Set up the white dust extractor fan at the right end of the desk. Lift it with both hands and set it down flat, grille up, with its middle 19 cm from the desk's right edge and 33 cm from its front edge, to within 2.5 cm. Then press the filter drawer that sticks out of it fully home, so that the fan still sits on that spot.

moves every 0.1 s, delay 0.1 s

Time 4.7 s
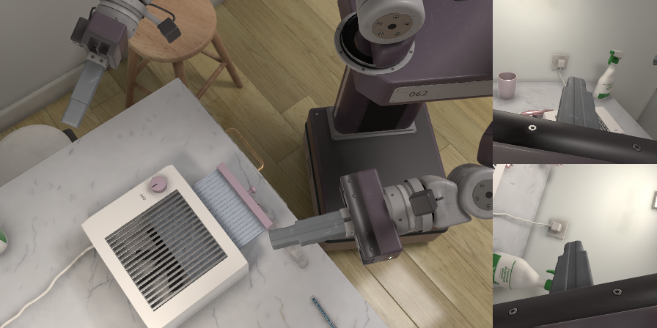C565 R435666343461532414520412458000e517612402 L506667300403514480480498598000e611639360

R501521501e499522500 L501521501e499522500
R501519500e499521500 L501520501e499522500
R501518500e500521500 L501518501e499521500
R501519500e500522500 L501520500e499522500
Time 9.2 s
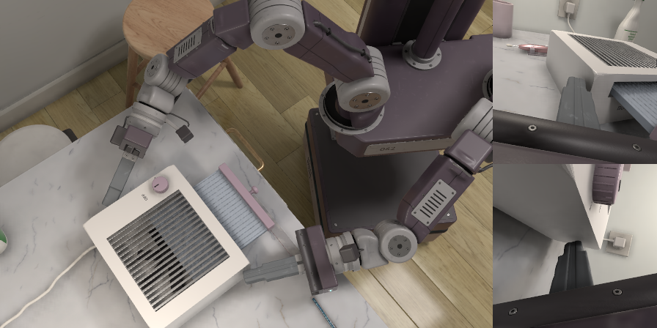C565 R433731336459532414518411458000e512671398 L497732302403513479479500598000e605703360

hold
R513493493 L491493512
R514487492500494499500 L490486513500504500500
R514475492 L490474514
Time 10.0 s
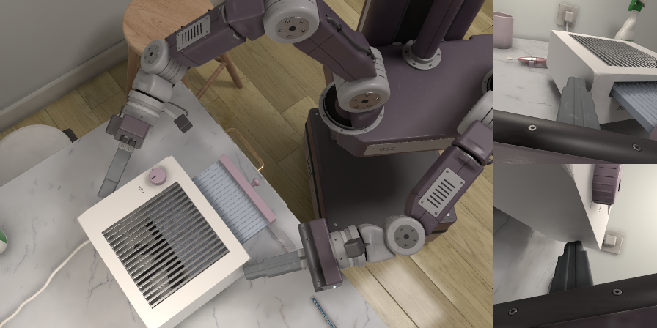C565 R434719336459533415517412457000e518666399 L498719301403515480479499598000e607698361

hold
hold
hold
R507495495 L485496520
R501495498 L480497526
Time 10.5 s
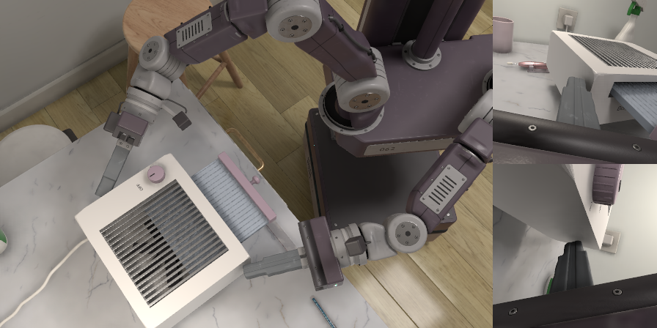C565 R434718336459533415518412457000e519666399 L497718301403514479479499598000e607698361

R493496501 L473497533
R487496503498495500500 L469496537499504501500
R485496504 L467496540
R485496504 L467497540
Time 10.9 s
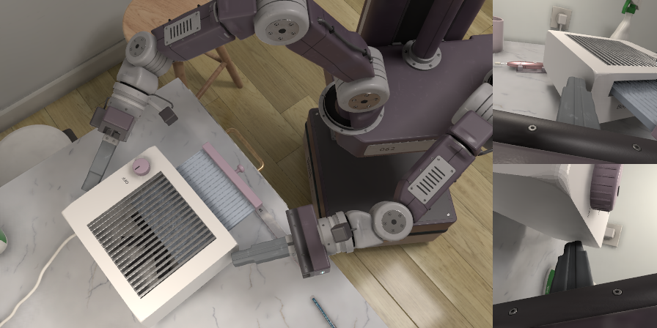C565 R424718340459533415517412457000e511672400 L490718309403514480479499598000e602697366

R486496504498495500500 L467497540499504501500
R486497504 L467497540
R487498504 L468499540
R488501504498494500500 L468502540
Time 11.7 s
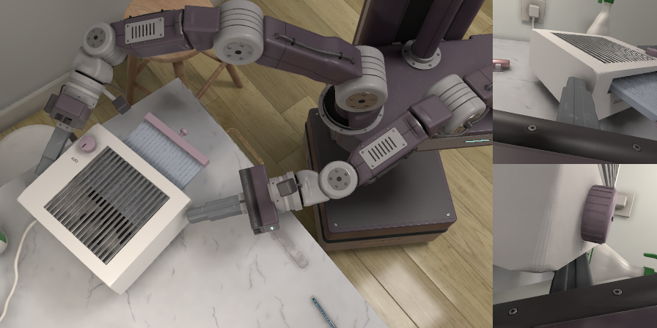C565 R401724349456533417516412456000e495692404 L470724329403514480480500598000e591709375

R511512496 L488515524
R513508495 L491510521
R516505493498492499500 L493507519
R517503493 L495505517
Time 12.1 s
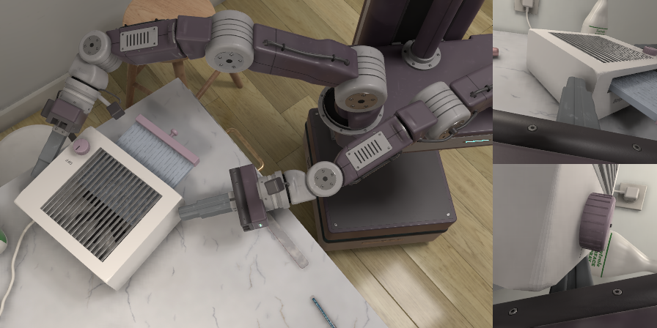C565 R398730350455533417516412456000e492697404 L467730331403514481481500598000e590714375

R514501494498494500500 L498503515
R508500496499495500500 L500502512500502499500
R502499500500496500500 L504501508500501499500
R496499505500497500500 L508501503500500499500
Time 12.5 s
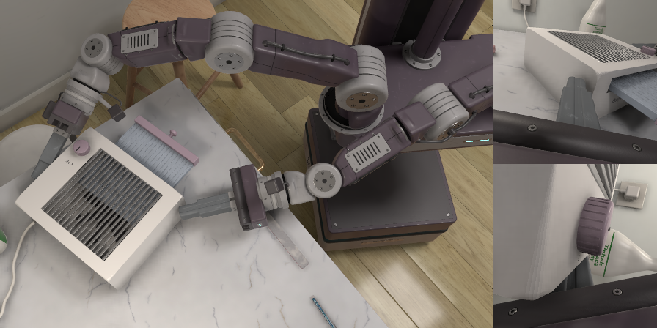C565 R398731350455532417517411457000e491700404 L467732333403513482482500598000e590713376

R496499506 L509501499
hold
hold
hold
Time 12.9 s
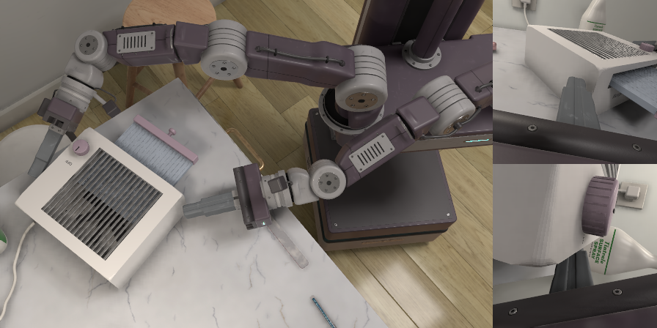C565 R396731351457532416518411457000e490705406 L469732333403514482481500598000e591709376

hold
hold
R507496509503501498500 L505498500
R514493519506502495500 L509497499
R524489530509503493500 L515496498
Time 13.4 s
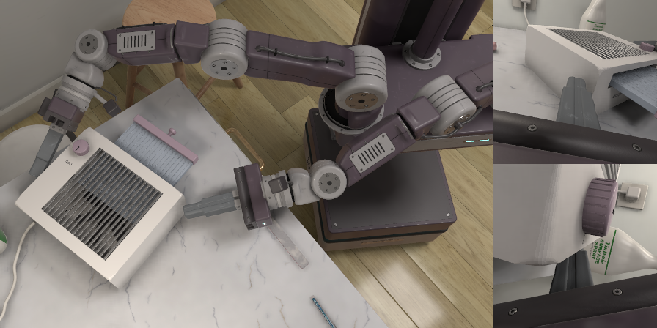C565 R397730354457535417515412455000e492699407 L470732333403514482482500598000e591707376

R530488537512503491500 L518495497
R532486540513503489500 L519495497
R533487541514504488500 L518495497
R536489539514504489500 L518496496500501500500
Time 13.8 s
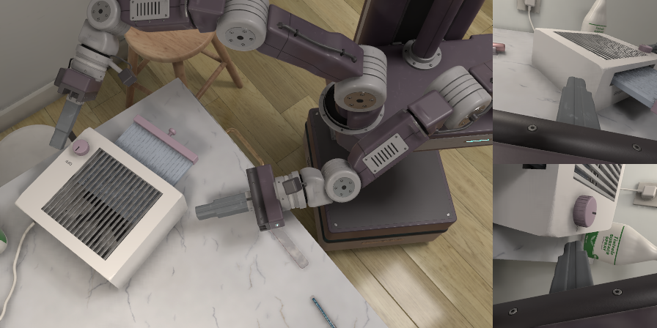C565 R408726367458551425503418443000e500685410 L476730331403514482481500598000e594700375

R540490534514503489500 L518495496
R545492520514503489500 L518495497
R548494504514504488500 L518496496
R547497485514504488500 L518496496
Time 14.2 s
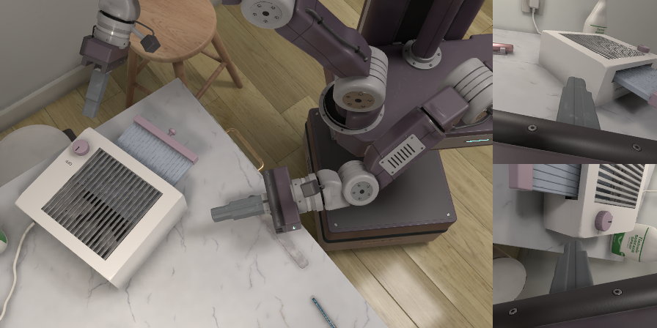C565 R427722381464572441485433427000e516668409 L484728330403514482482500598000e600692374

R544499472514503488500 L518496496
R540504465514503489500 L517495496500501500500
R537507464513503489500 L516495497
R529509470511503491500 L514496497
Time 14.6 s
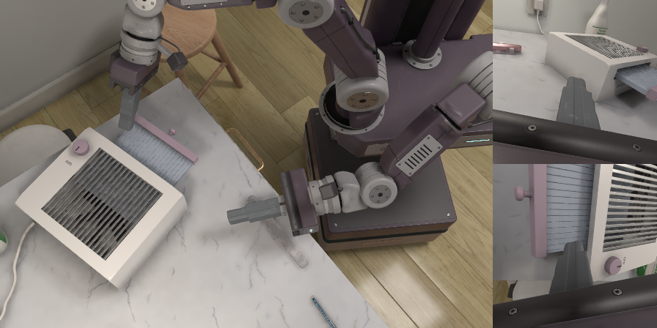C565 R442722371473586456473450418000e525662402 L491727328402514483483500598000e603688373

R519509478508502493500 L510497498
R508505486 L505499499
R500502490 L502499500
R494500490
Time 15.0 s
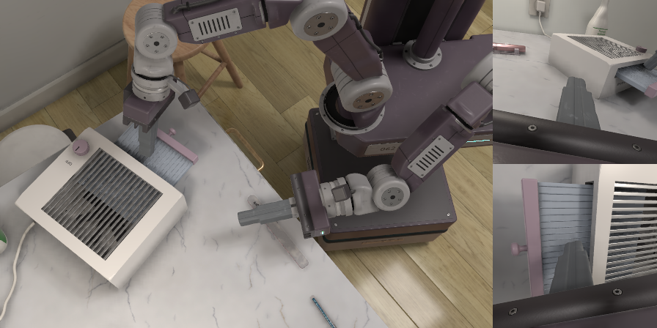C565 R450726360481593468466463414000e526662395 L495726327402514483483500599000e605685373

R491499488500500500500
R490499487
R489499485
R491500487
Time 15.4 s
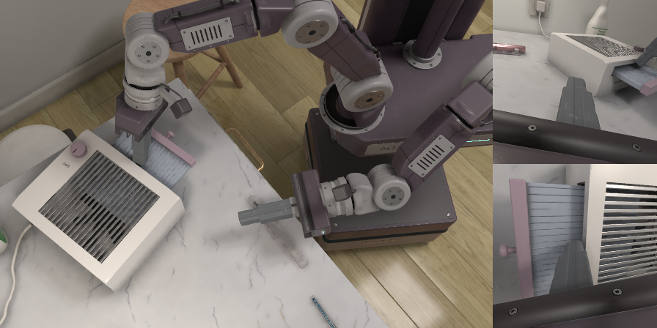C565 R447726356481593468465464414000e521665392 L495726327402514483483500599000e605685373

R494500490
R497500494
hold
hold
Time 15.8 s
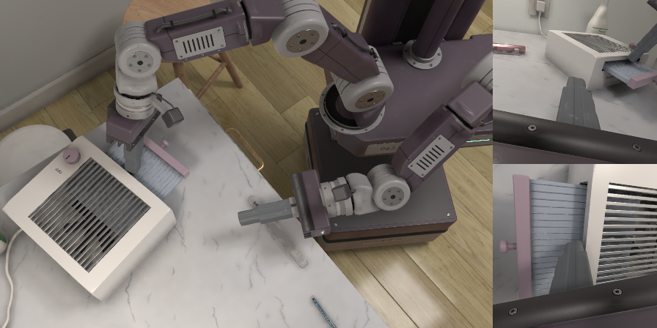C565 R444726352481593468465463414000e519667391 L495726327402514483483500599000e605685373

R500500500
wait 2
R502495506 L501499499
R505490513501501499500 L500499499500501500500
R512488524502502499500 L500499498
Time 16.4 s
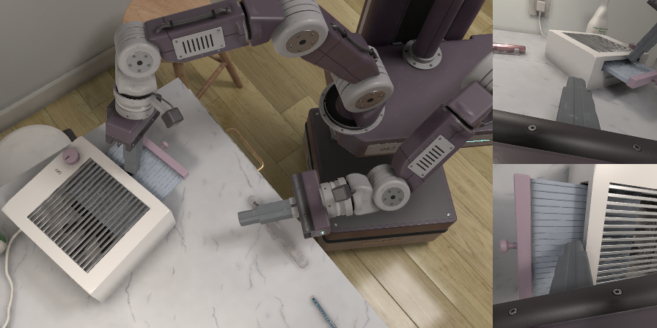C565 R445725354481593468465463414000e520666392 L495726327402514483483500599000e605685373

R517490532502502499500 L501499497500502500500
R521495535502502498500 L501499497
R521501535503502498500 L500500498500502500500
R518510532503502498500 L499499498
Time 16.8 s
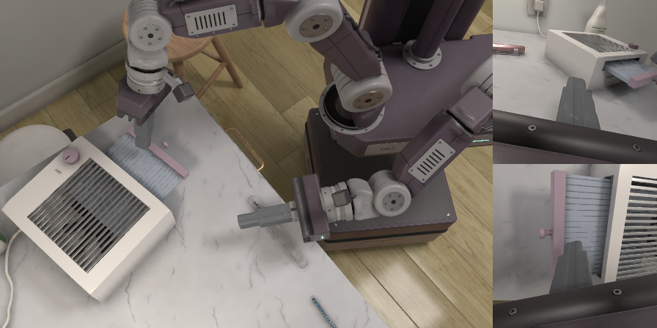C565 R452722367482594471462466414000e528660397 L495726326402514486486500599000e605687371

R514517526503502498500 L500499497499502500500
R508521514 L500499497
R502519503502501499500 L500500498500501500500
R496511495
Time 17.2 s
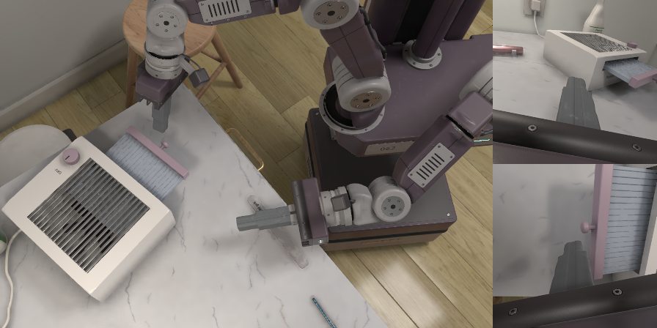C565 R456729375483595474459469414000e531659399 L494726325402514488488501599000e605689370

R492503490500500501500
R491499488
R491499488498500501500
R489499485498500501500
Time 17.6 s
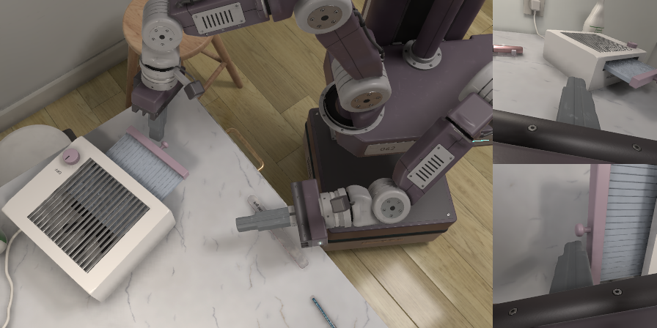C565 R453731371483595474459470414000e527661398 L494726324402514488488501599000e605689370

R485499482498500502500
R483499479497500502500
R484499480497500502500
R487499484498500502500
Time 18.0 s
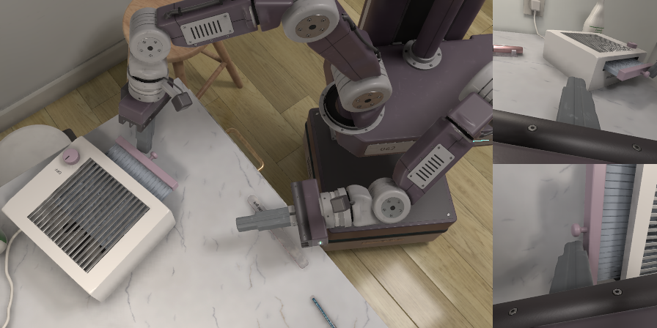C565 R446731364481594471460466415000e521664395 L494726324402514488488501599000e605689370

R490499488498500502500
R493499491
R495499494
R497499495
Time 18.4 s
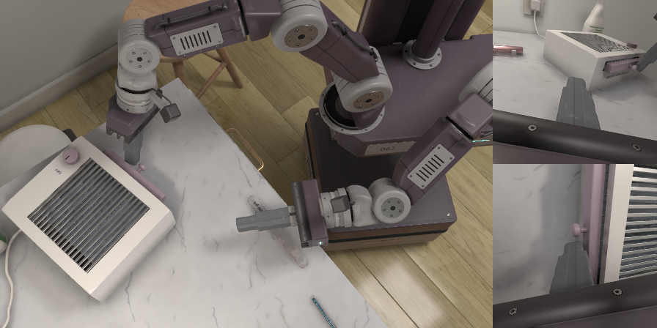C565 R442731359480593470461464416000e518667393 L494726324402514488488501599000e605689370

R497499496
R498499497
R498499497
hold
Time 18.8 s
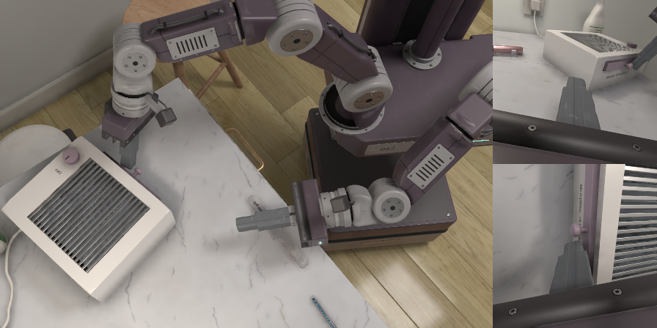C565 R441731357480593469460464416000e517667392 L494726324402514488488501599000e605689370

hold
hold
R506497506
R511492513
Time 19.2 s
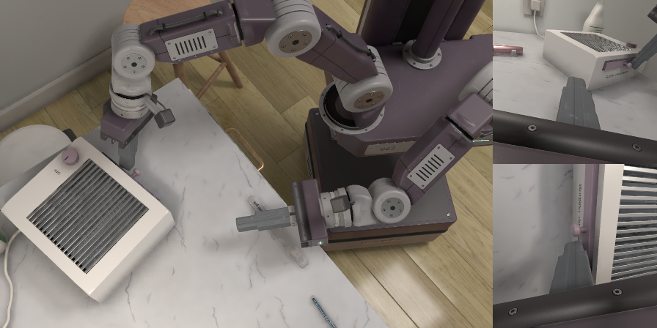C565 R441731357479593469460464416000e518667393 L494726324402514488488501599000e605689370

R517482520
R520475524499500500540 L501499501500500501540
R520471525500499500540 L501499500500500500540
R519470524500499500540 L501499500500500500540
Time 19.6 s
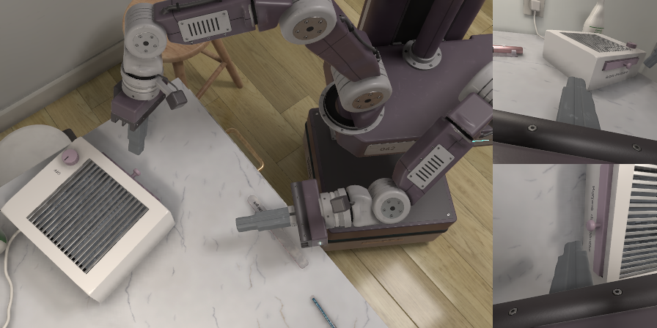C565 R447723365479592468461462416012e526661397 L494726324402514488488500599021e605689370

R516475520500500499540 L501499500500500500540
R512482514501500499540 L501499501500500500540
R506490507501500499540 L501500500500500500535
R502496503500500500530 L501500500
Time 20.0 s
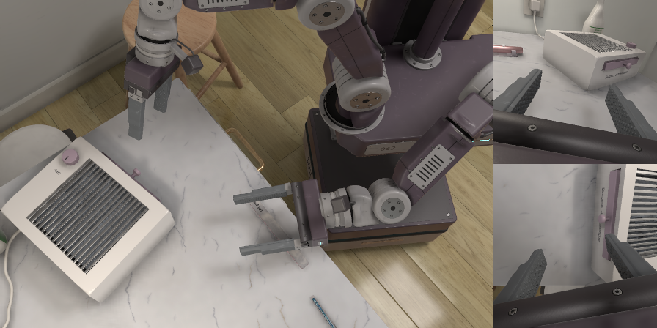C565 R453714373479593469461463416094e530659400 L494726324402514489488501599100e605689370

hold
hold
hold
hold
